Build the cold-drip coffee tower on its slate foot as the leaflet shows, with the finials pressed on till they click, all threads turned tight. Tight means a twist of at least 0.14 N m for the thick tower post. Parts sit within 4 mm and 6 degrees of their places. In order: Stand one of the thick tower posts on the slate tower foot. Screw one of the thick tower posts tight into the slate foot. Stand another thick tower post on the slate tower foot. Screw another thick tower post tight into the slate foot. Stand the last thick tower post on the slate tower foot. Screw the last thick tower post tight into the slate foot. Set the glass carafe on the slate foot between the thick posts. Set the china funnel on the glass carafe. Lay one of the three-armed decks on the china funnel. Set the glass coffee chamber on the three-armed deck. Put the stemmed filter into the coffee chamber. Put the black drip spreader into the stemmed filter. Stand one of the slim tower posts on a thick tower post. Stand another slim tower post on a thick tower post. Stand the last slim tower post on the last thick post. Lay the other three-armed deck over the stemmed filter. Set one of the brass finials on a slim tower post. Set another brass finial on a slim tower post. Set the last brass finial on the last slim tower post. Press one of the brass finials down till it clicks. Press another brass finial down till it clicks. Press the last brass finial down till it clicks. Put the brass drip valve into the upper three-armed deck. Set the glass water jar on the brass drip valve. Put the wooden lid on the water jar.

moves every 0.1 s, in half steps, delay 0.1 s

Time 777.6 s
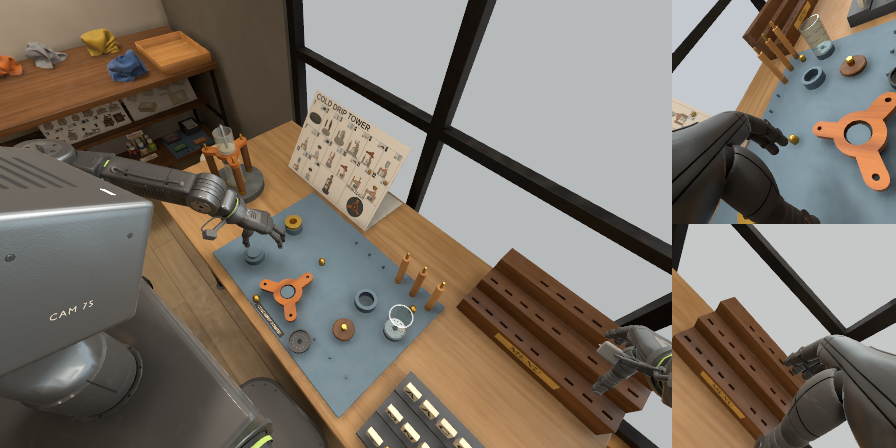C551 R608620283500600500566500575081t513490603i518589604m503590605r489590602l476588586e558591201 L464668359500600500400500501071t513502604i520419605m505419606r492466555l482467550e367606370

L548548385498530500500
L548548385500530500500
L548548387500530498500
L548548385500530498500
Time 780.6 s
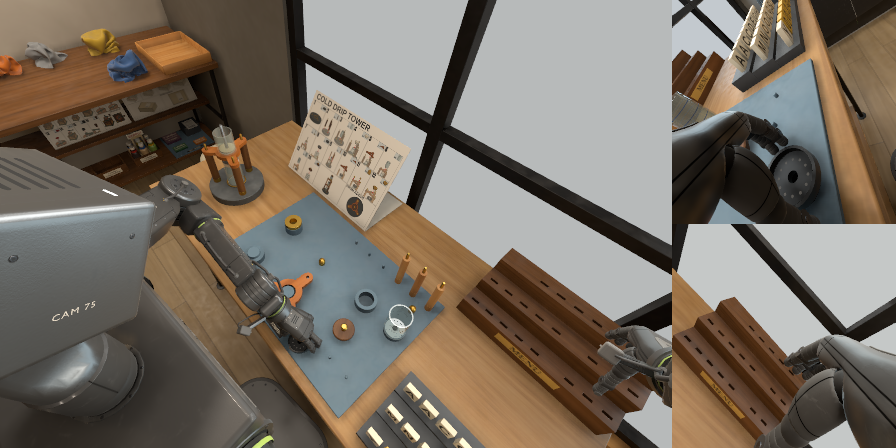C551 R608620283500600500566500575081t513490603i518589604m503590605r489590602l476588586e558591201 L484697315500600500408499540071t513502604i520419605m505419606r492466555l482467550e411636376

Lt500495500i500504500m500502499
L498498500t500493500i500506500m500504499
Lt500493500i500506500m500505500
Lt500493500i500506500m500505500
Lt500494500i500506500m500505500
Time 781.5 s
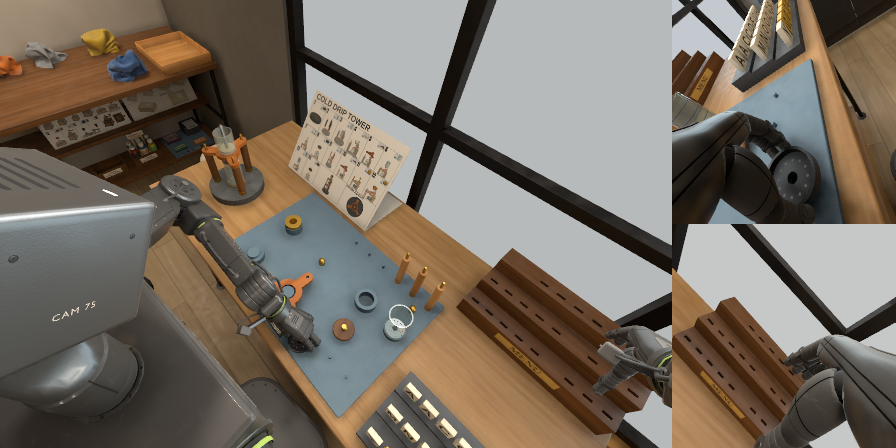C551 R608620283500600500566500575081t513490603i518589604m503590605r489590602l476588586e558591201 L485697315500600500408499540054t513494604i520428605m505427605r492466555l482467550e411636376

Lt501485499i499507500m500504499r500500498l500500498
Lt501482499i500509500m500507499
Lr500500497
L498496500500498500500i499510499m500508499l501500498
L496476504r500500498
L494452512500496500500r500500498l501500498
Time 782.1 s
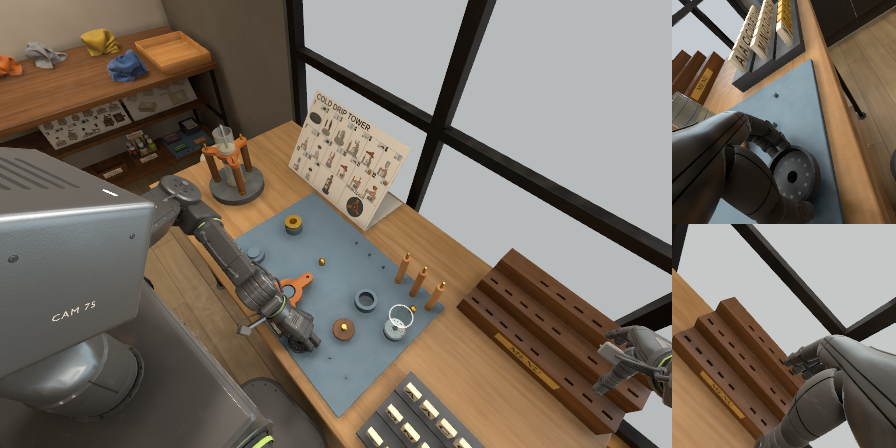C551 R608620283500600500566500575081t513490603i518589604m503590605r489590602l476588586e558591201 L484696315499600500408499540051t513492605i520429605m505428605r492466552l483467547e411635376

L487428536500490500500
L479414560500484500500i499509500r500500498l500500498
L471414584500478500500e428418523
L465420600500474500500r499500498l500500498
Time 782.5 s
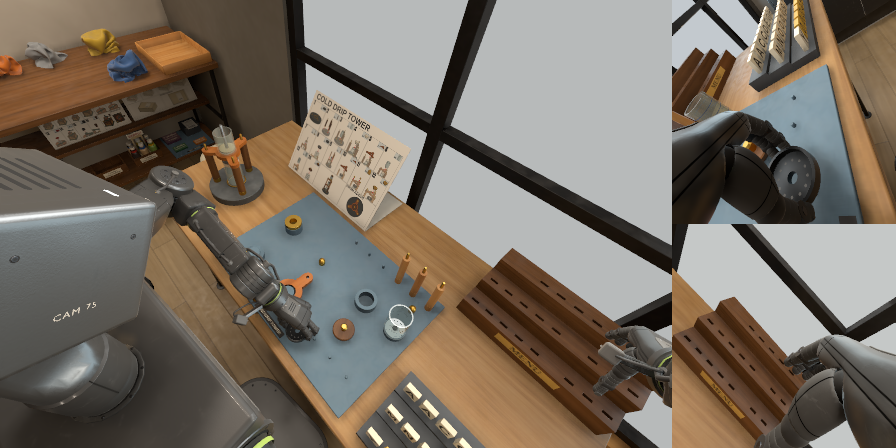C551 R608620283500600500566500575081t513490603i518589604m503590605r489590602l476588586e558591201 L482684322499600500406499534051t513492605i520429605m505428605r492467550l483467545e403625379

L464428611500472500500
L462434615500470500500
L462440619500470500500
L460444621502470500500t500483498r500499499l500499500
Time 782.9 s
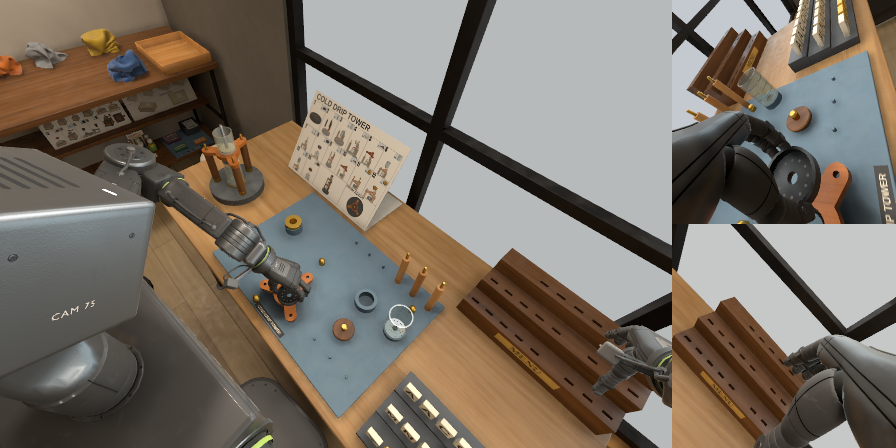C551 R608620283500600500566500575081t513490603i518589604m503590605r489590602l476588586e558591201 L476672341500600500402500517051t513492605i520429605m505428605r492467549l482467544e386612379

L460446621502470500500
L458446621500470500500
L456448619500470500500
L454448619500470500500t501483498r500499499l500499499
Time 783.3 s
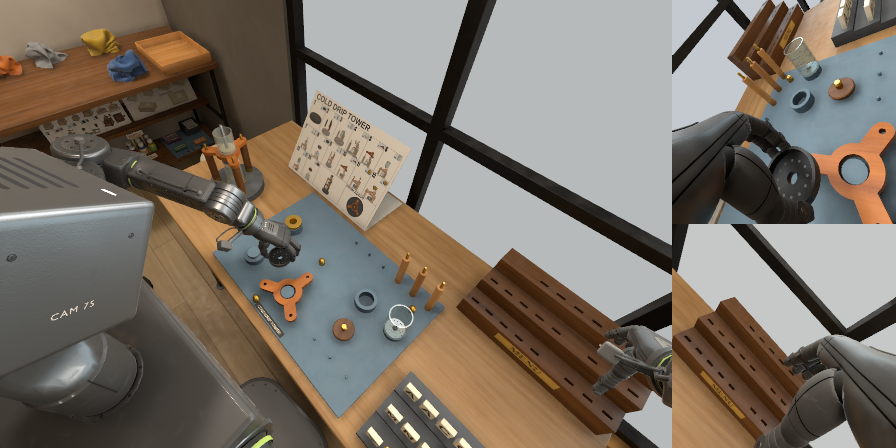C551 R608620283500600500566500575081t513490603i518589604m503590605r489590602l476588586e558591201 L469662362500600500400500499051t512492605i520429605m505428605r492466548l482466544e372605373

L452448617502470500500
L450448615502470500500
L448448613502470500500
L444448613502470500500
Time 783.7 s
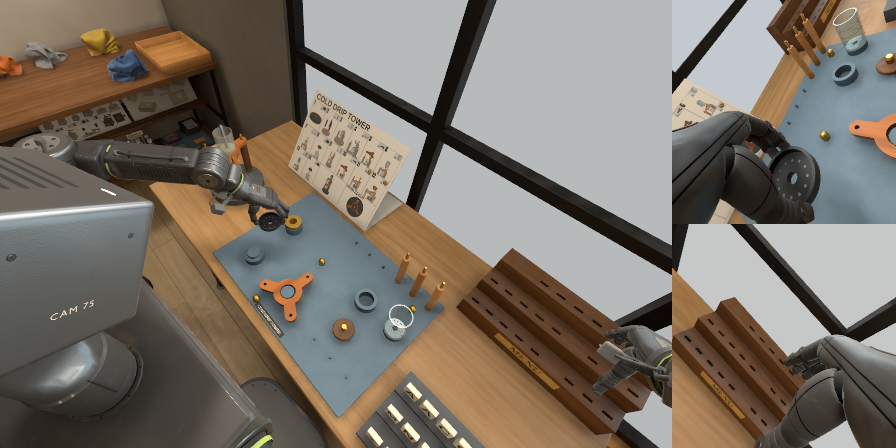C551 R608620283500600500566500575081t513490603i518589604m503590605r489590602l476588586e558591201 L461653383500600500402500481051t512492605i520429605m505428605r492465547l482465543e364602368

L442448613500470500500
L440448611500470500500
L438448609502470502500
L436448609502470502500
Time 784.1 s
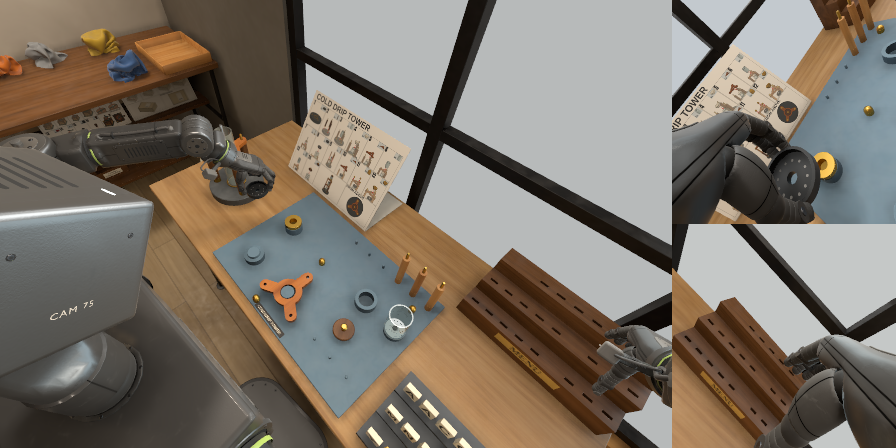C551 R608620283500600500566500575081t513490603i518589604m503590605r489590602l476588586e558591201 L451644403500600500407500464051t512492605i520429605m505428605r492465547l482465543e361601365

L433448607502470500500t502483498r500499500
L431450605502470500500
L429450605502470500500
L427452605502470502500
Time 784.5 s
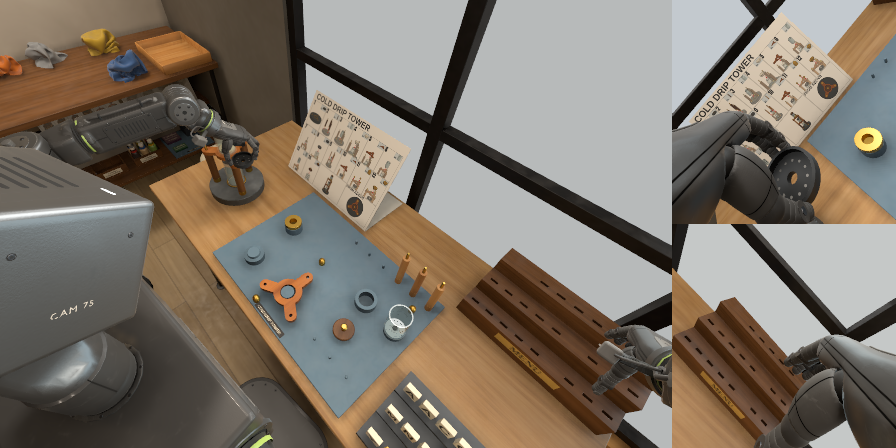C551 R608620283500600500566500575081t513490603i518589604m503590605r489590602l476588586e558591201 L440635422500600500415500448051t513492605i520429605m505428605r492464547l482465543e361600365

L427454605502468502500
Re500498504 L427460607502468502500e528488522
L427470605502468500500
L431482601502472502500
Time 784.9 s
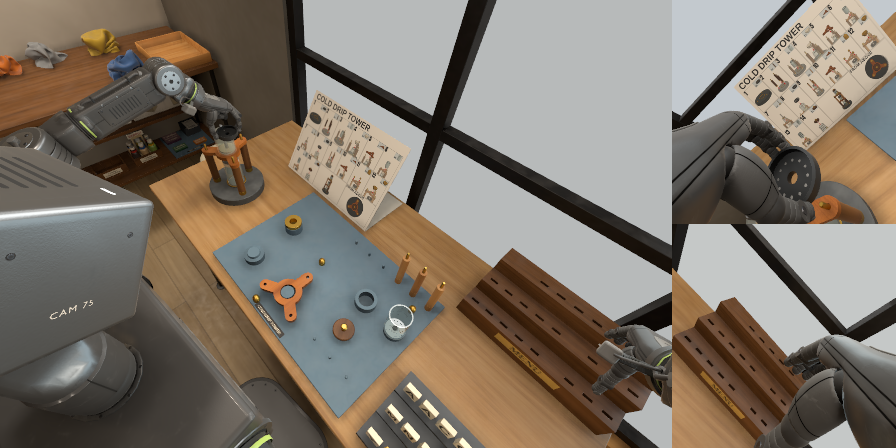C551 R608620284500600500566500575081t513490603i518589604m503590605r489590602l476588586e558591201 L427628441500600499426500433051t513492605i520429605m505428605r492464547l482465543e365598369

L445504579502478502500
L465520553502484502500
L482522526
hold
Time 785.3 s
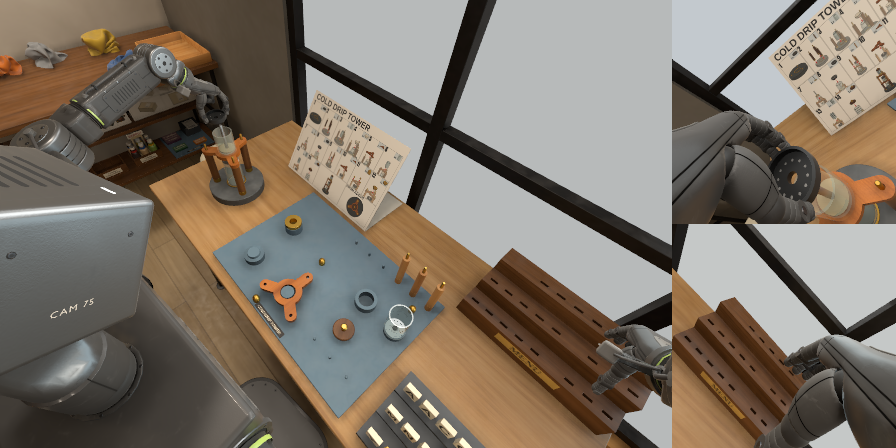C551 R608620284500600500566500575081t513490603i518589604m503590605r489590602l476588586e558591201 L418629454500600499435500424051t513492605i520429605m505428605r492464547l482465543e370598372

L498504500
hold
hold
hold
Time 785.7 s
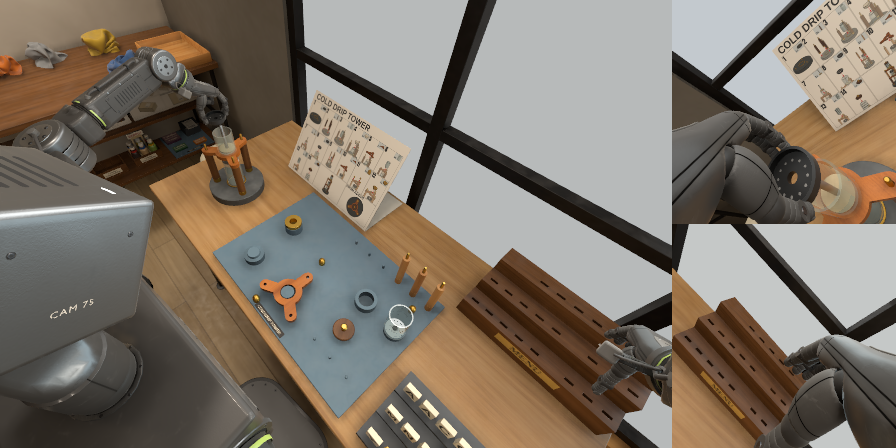C551 R608620284500600500566500575081t513490603i518589604m503590605r489590602l476588586e558591201 L418630455500600500436500423051t513492605i520429605m505428605r492464547l482465543e370598372

hold
L500498496
hold
L500498496
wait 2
L502500498
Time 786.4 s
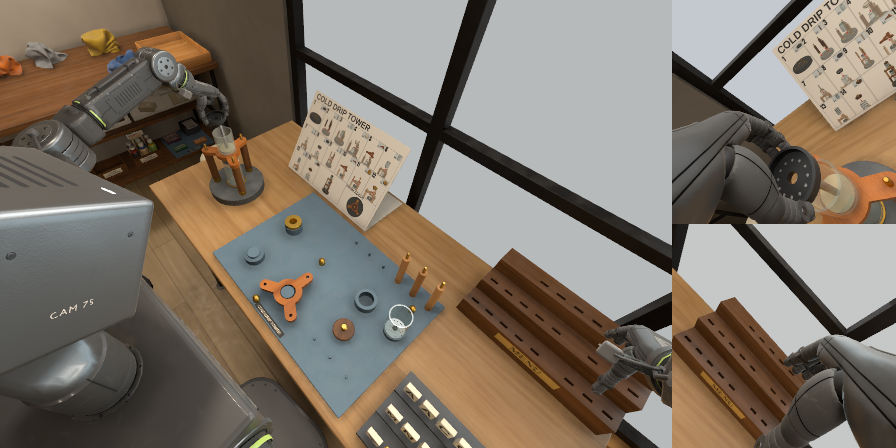C551 R608620284500600500566500575081t513490603i518589604m503590605r489590602l476588586e558591201 L418630454500600500436500423051t513492605i520429605m505428605r492464547l482465543e370598372

L502504498
L504508500t500483498i500509500m500507500
L504510500498500500500
L506512500
L504512500
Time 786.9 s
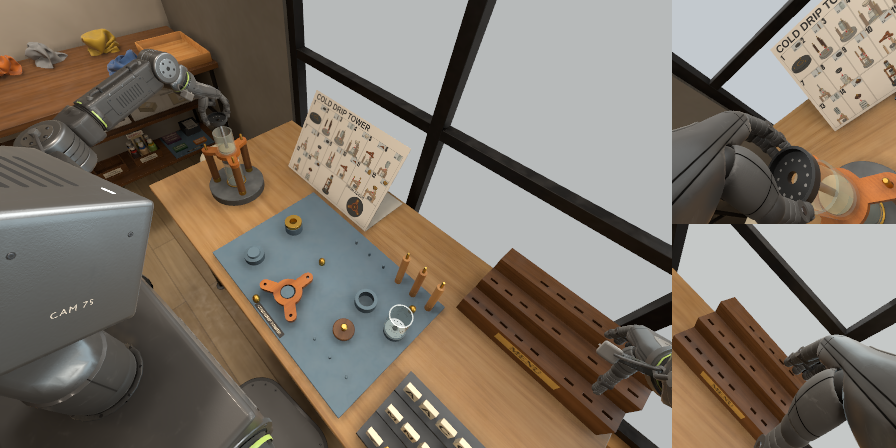C551 R608620284500600500566500575081t513490603i518589604m503590605r489590602l476588586e558591201 L419632455500600499436499424051t512492605i521429606m505427606r492464547l482465543e371599372

L502512500
L498512498
L498512498500500498500
L498512498
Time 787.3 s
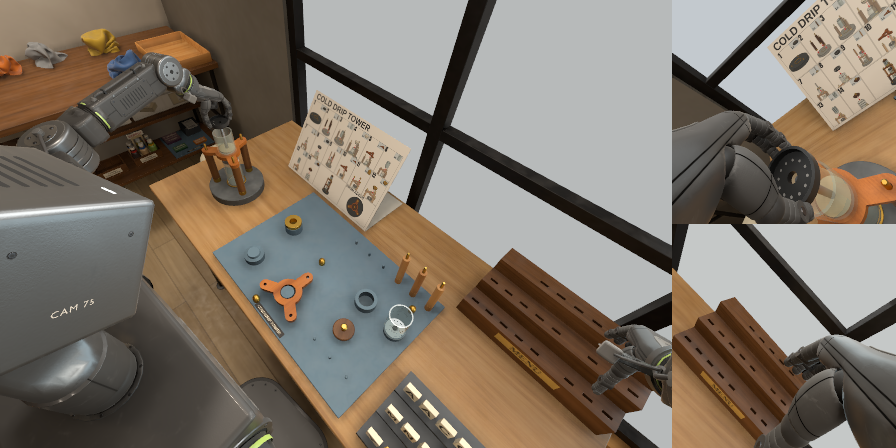C551 R608620284500600500566500575081t513490603i518589604m503590605r489590602l476588586e558591201 L419634455500600499436499424051t512492605i521429606m505427606r492464547l482465543e371599372

L500512498
L500512498
L498512496
L498512498
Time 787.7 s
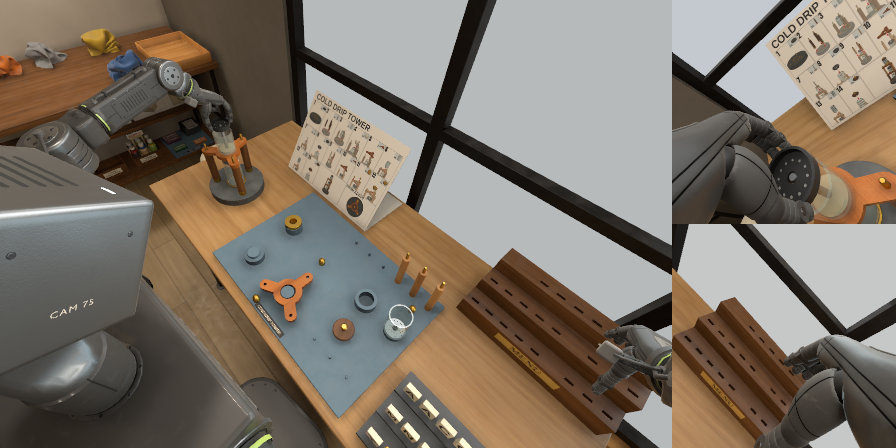C551 R608620284500600500566500575081t513490603i518589604m503590605r489590602l476588586e558591201 L419637455501600499436500424051t512492605i521429606m505427606r492464547l482465543e370600372

L498512498t502484498
L500512498
L500512498
L500512498
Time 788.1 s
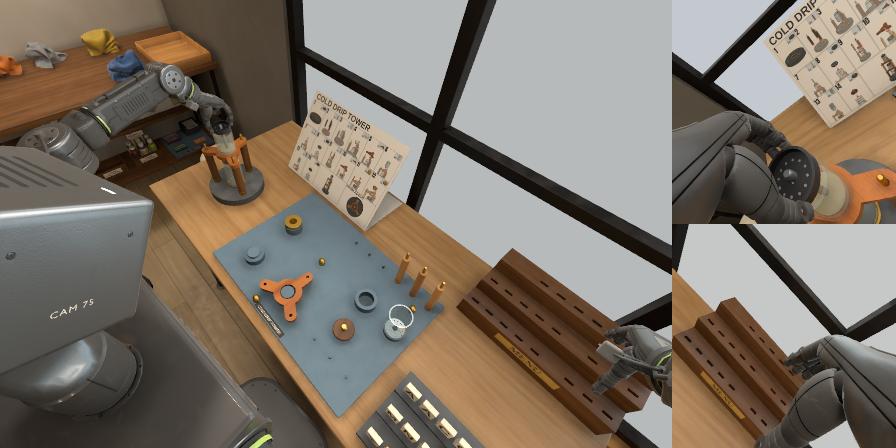C551 R608620284500600500566500575081t513490603i518589604m503590605r489590602l476588586e558591201 L419639455501600499436500423051t513492605i521428606m505427606r492464547l482465543e370600372

L500512498
L500512498
L498510496
hold
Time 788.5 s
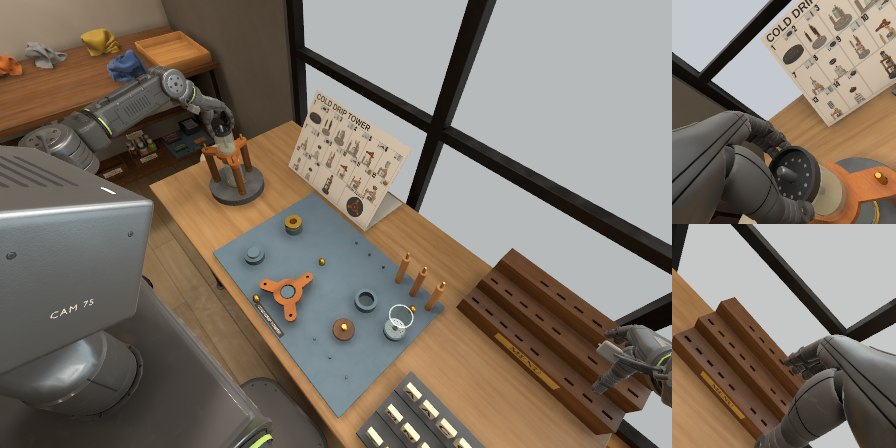C551 R608620284500600500566500575081t513490603i518589604m503590605r489590602l476588586e558591201 L419641455501600499436500423051t513492604i521428606m505427606r492464547l482465543e370601372

L500498498
hold
L500498500
hold
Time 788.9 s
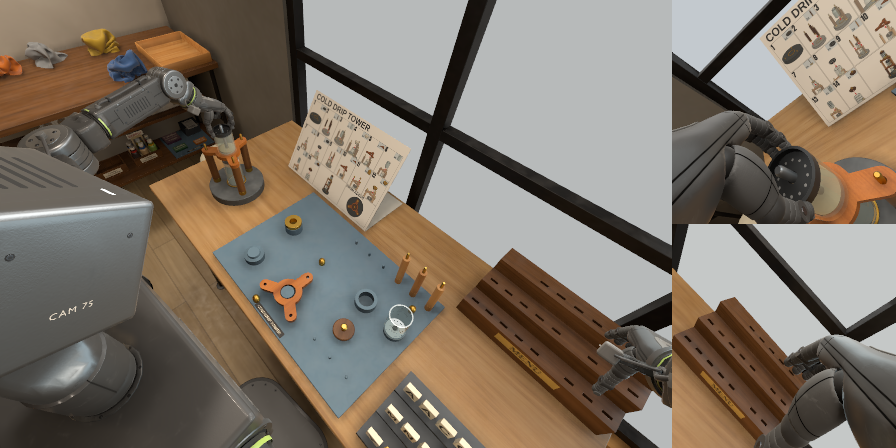C551 R608620283500600500566500575081t513490603i518589604m503590605r489590602l476588586e558591201 L419641455501600499436500424051t513492604i521428606m505427606r492464547l482465543e370601372

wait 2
Lt501488499i499507499m500506499
Lt500496500i500502500m500502500
Lt500501500i500499500m500499500
L498498496t500501500i500499500m500498500
Lt500501500i500498500m500498500
L498494496t500502500i500498500m500498500
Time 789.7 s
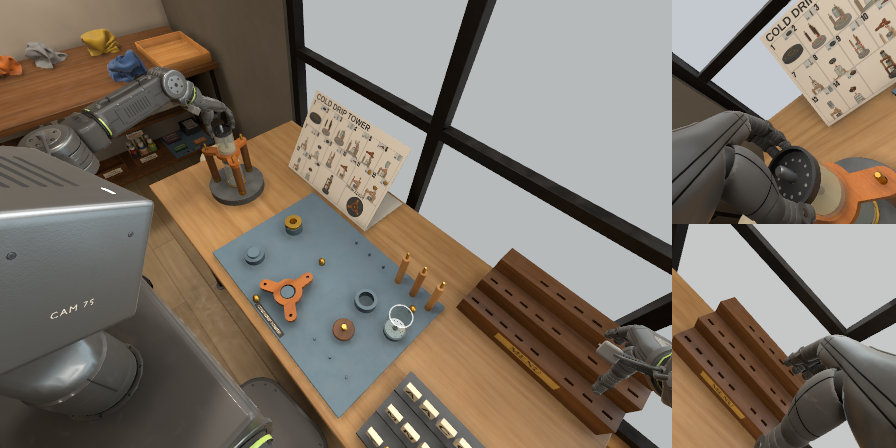C551 R608620284500600500566500575081t513490603i518589604m503590605r489590602l476588586e558591201 L419641455501600499436500423055t513494604i521426605m505425606r492464547l482465543e370601372

L502476496t500507500i500494500m500495500r500500501l500500501
L510456494t500506500m500496500r500501504l501502502
L536444479500502500500i499497500r500501503l500502504
L564448465r500501505l500501503
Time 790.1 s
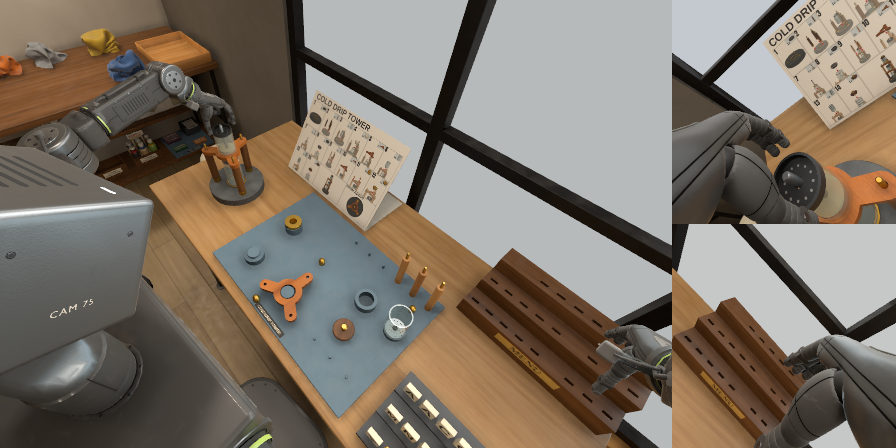C551 R608619284500600500566500575081t513490603i518589604m503590605r489590602l476588586e558591201 L423634453501600499435500424066t513500604i520421605m505421606r492465550l482467546e370600372

L591462449500504500500r500501504l500500502
L609480440500506500500r500501504l500500501
L617496436500506500500r500500502l500500501
L619506436500506500500r500500502l500500501
